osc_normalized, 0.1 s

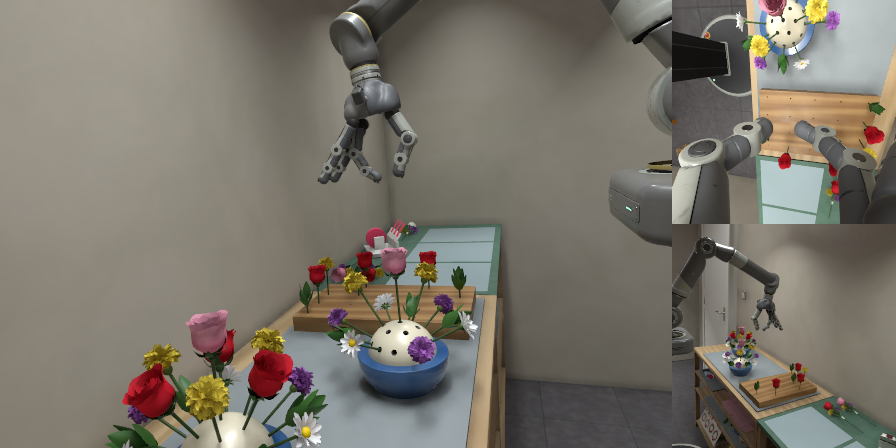R 554 -80 374, -16 6 -99, 99 -2 -16, 24, tips 0 -25 176, 30 124 157, 0 22 178, -30 125 157. Base. Camera 321 837 426, 35 -92 -16, -94 -34 -9

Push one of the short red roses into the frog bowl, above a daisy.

[0.000, 0.000, 0.000, 0.000, 0.000, 0.000, 0.67, 0.000, -0.007, 0.005, 0.000, 0.000, 0.000, 0.000, 0.003, 0.007, 0.000, 0.000, 0.000, 0.000, 0.000, 0.000]
